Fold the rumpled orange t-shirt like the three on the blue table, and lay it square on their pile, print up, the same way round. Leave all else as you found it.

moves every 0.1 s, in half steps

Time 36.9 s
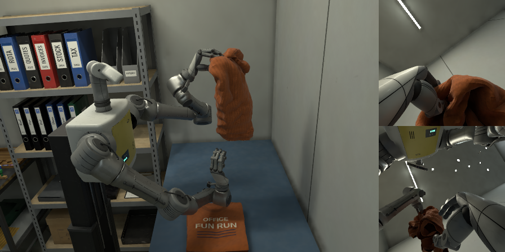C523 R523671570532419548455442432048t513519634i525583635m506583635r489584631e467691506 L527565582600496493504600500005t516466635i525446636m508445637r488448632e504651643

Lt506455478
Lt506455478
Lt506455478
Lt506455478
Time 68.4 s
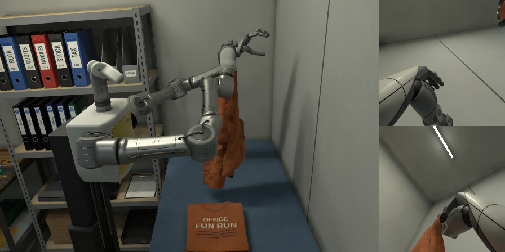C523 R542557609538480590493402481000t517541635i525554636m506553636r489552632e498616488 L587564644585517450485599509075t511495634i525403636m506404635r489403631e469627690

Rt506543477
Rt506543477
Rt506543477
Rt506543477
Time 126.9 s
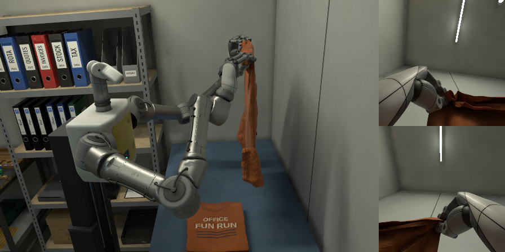C523 R547557532581474553478403485000t517541635i525554636m506553636r489552632e479632435 L563557637561462430525593472000t517458634i527447635m507447636r489448632e479659674

Rt506543477 Lt505460478
Rt506543477 Lt505460478
Rt506543477 Lt505460478
Rt506543477 Lt505460478
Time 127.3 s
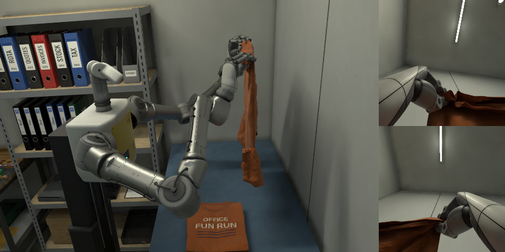C523 R547557532581474553478403485000t517541635i525554636m506553636r489552632e479632435 L563557637561462430525593472000t517458634i527447635m507447636r489448632e479659674

Rt506543477 Lt505460478
Rt506543477 Lt505460478
Rt506543477 Lt505460478
Rt506543477 Lt505460478
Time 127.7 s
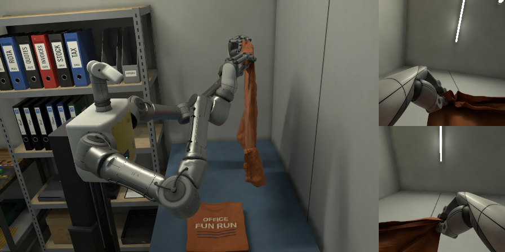C523 R547557532581474553478403485000t517541635i525554636m506553636r489552632e479632435 L563557637561462430525593472000t517458634i527447635m507447636r489448632e479659674

Rt506543477 Lt505460478
Rt506543477 Lt505460478
Rt506543477 Lt505460478
Rt506543477 Lt505460478
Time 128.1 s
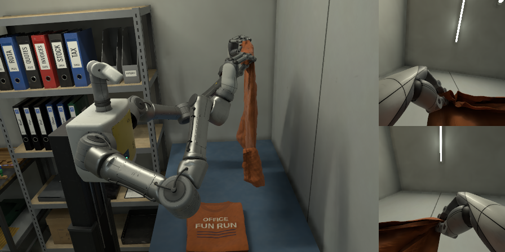C523 R547557532581474553478403485000t517541635i525554636m506553636r489552632e479632435 L563557637561462430525593472000t517458634i527447635m507447636r489448632e479659674

Rt506543477 Lt505460478
Rt506543477 Lt505460478
Rt506543477 Lt505460478
R501500501t506543477 L500500500t505460478
R510506507500502500500t506543477 L507506504499498501500t505460478
R523512513500504500500t506543477 L519512512496496504500t505460478
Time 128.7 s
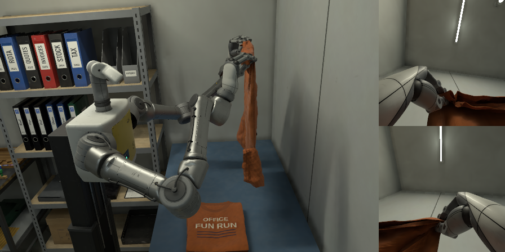C523 R548558533581474552479403486000t517541635i525554636m506553636r489552632e480632436 L564558637561462431525593471000t517458634i527447635m507447636r489448632e479659674

R534518520499504501500t506543477 L529518518492492506500t505460478
R541522521499506501500t506543477 L534520522492492506500t505460478
R542522522499506501500t506543477 L534522520492492506500t505460478
R541522521500506503500t506543477 L532520521492492506500t505460478
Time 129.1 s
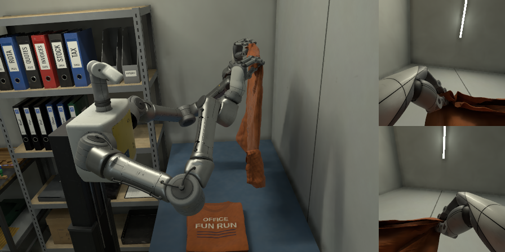C523 R557562538583475550479403487000t517541635i525554636m506553636r489552632e484635443 L572563642566462436522592468000t517458634i527447635m507448636r489448632e480662671

R539520522500506503500t506543477 L531520520490492508500t505460478
R539522522500506500500t506543477 L532520521492492509500t505460478
R541522523500506500500t506543477 L534522520493490507500t505460478
R542522522499506501500t506543477 L534522522492490506500t505460478
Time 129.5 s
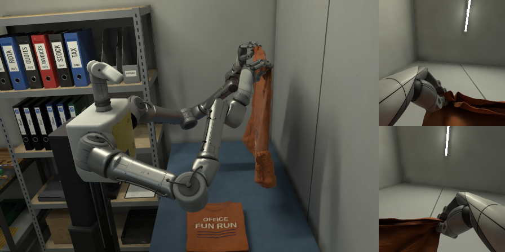C523 R566567543585476546479403488000t517541635i525554636m506553636r489552632e487639451 L579567647572462442519591463000t517458634i527447635m507448636r489448632e483665667

R542520522499506501500t506543477 L534522520492492506500t505460478
R541522521499506501500t506543477 L534520520490492508500t505460478
R539522522500506503500t506543477 L534520520493492507500t505460478
R539520522500506503500t506543477 L532520521493492507500t505460478
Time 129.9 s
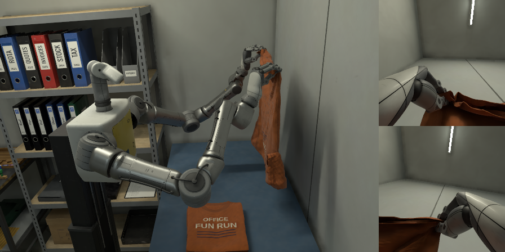C523 R576572547587478543480402490000t517541635i525554636m506553636r489552632e490641459 L588573652577462449517590459000t517458634i527447635m507448636r489448632e485667662

R539520522499506501500t506543477 L532520521492492506500t505460478
R539522522499506501500t506543477 L532520521490490508500t505460478
R539522522t506543477 L534520520490490508500t505460478
R542522522501506501500t506543477 L534520520492492506500t505460478
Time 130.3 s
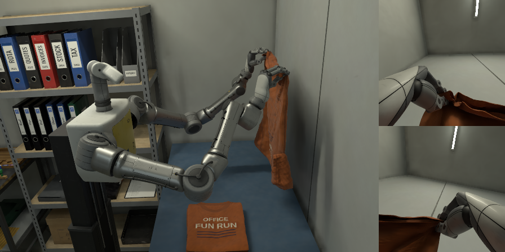C523 R585577553589479540481402491000t517541635i525554636m506553636r489552632e493643468 L595577658582463456515588455000t517458634i527447636m507448636r489448632e489668657

R541522523499506501500t506543477 L535520521492492506500t505460478
R541522523499506501500t506543477 L534520522492492509500t505460478
R539520522499506501500t506543477 L532520521492492509500t505460478
R539520522500506503500t506543477 L532520518493492507500t505460478
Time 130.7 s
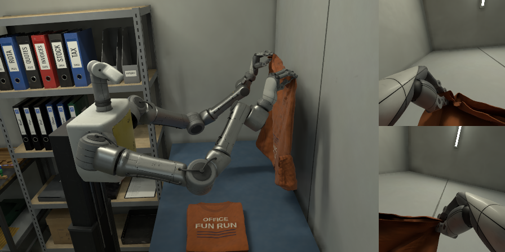C523 R595582558591480537482402493000t517541635i525554636m506553636r489552632e495643479 L603583663586466462513586451000t517457634i527447636m507448636r489448632e492667653

R539520522500506503500t506543477 L534520520492490506500t505460478
R541522521499506501500t506543477 L532520521490490508500t505460478
R541520521500508500500t506543477 L534520520490492508500t505460478
R535518518t506543477 L528516517493492507500t505460478
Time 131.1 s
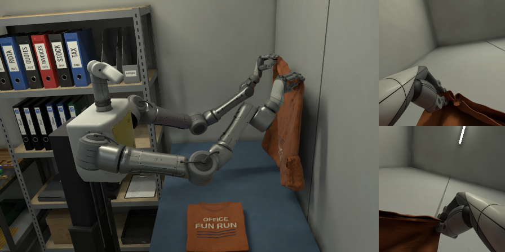C523 R605587562592482533483402494000t517541635i525554636m506553636r489552632e496641490 L611588668589468469512583446000t517458634i527447636m507448636r489448632e496665648

R523512516499504501500t506543477 L520510513496494504500t505460478
R510506507t506543477 L510506507497496503500t505460478
R500500500501502501500t506543477 Lt505460478
Rt506543477 Lt505460478
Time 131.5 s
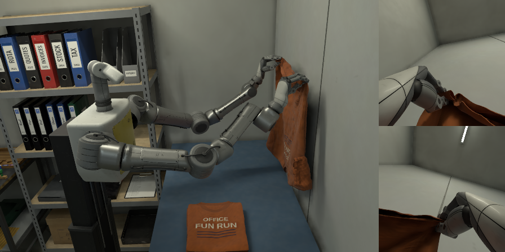C523 R609590565593482532483402494000t517541635i525554636m506553636r489552632e496638496 L615590670591469473511583445000t517458634i527447636m507448636r489448632e498663646

Rt506543477 Lt505460478
Rt506543477 Lt505460478
Rt506543477 Lt505460478
Rt506543477 L496496499t505460478
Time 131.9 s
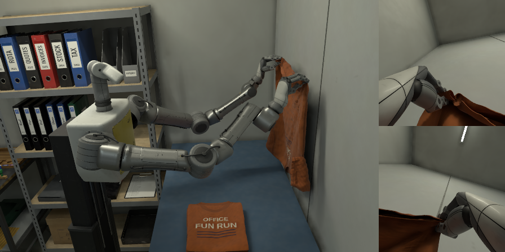C523 R609590565593482531483402494000t517541635i525554636m506553636r489552632e496638497 L615590670591469473511583445000t517458634i527447636m507448636r489448632e498663646

R493496499t506543477 L493494499t505460478
Rt506543477 Lt505460478
Rt506543477 Lt505460478
Rt506543477 Lt505460478
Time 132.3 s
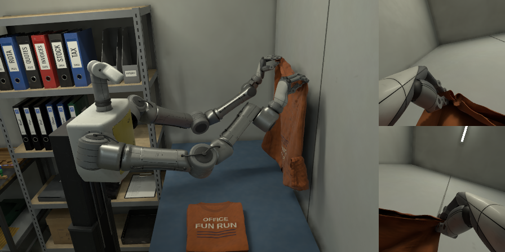C523 R609590565593482531483402494000t517541635i525554636m506553636r489552632e496638497 L615590671591469473511583445000t517458634i527447636m507448636r489448632e498663647

R494498497t506543477 Lt505460478
Rt506543477 Lt505460478
Rt506543477 Lt505460478
R493504496t506543477 L496502496t505460478
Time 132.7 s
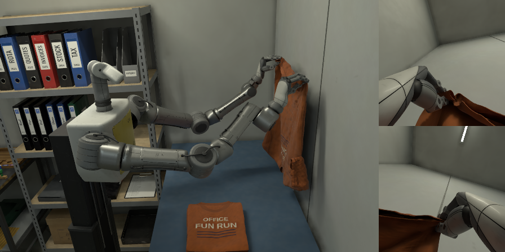C523 R609590565593482531483402494000t517541635i525554636m506553636r489552632e496638497 L615590671591469473511583445000t517458634i527447636m507448636r489448632e498663646

R491516498t506543477 L494514497t505460478
R490532496t506543477 L491532498t505460478
R486546498t506543477 L487546496t505460478
R480554498t506543477 L483552498t505460478
